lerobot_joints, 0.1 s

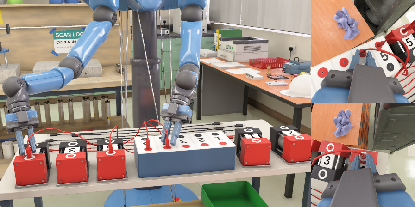R joints 30 52 43 31 -71 -54, 759 -481 952, 60 22 -77, 34 -94 0, 22. L joints -16 43 62 13 -67 -20, 763 -32 952, 52 -37 -77, -57 -82 1, 23. Torso joints 657. Base. Camera 1793 -227 1399, -95 14 -29, 15 99 -1
{"right_j1.pos": 30.0, "right_j2.pos": 52.4, "right_j3.pos": 43.3, "right_j4.pos": 31.4, "right_j5.pos": -70.9, "right_j6.pos": -54.0, "right_grip.pos": 23, "left_j1.pos": -16.2, "left_j2.pos": 42.7, "left_j3.pos": 61.9, "left_j4.pos": 13.5, "left_j5.pos": -67.0, "left_j6.pos": -19.8, "left_grip.pos": 24, "t1.pos": 657.0, "forward.pos": 0.0, "left.pos": 0.0, "turn_left.pos": 0.0}

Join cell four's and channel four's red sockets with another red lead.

{"right_j1.pos": 30.0, "right_j2.pos": 52.6, "right_j3.pos": 43.2, "right_j4.pos": 31.3, "right_j5.pos": -70.9, "right_j6.pos": -54.0, "right_grip.pos": 30, "left_j1.pos": -16.1, "left_j2.pos": 42.8, "left_j3.pos": 61.8, "left_j4.pos": 13.5, "left_j5.pos": -66.9, "left_j6.pos": -19.8, "left_grip.pos": 29, "t1.pos": 657.1, "forward.pos": -0.1, "left.pos": 0.0, "turn_left.pos": 0.0}
